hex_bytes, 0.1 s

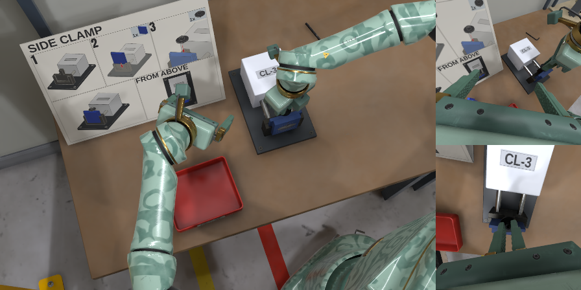R 154 1146 465, 0 100 0, 77 0 63, 12. L -33 1046 419, 32 70 64, 89 0 -45, 110. Base. Camera 1273, 0 95 31, 100 0 0

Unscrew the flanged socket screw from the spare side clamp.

8008008008017FDAC3C1C800800800800800800000800800800
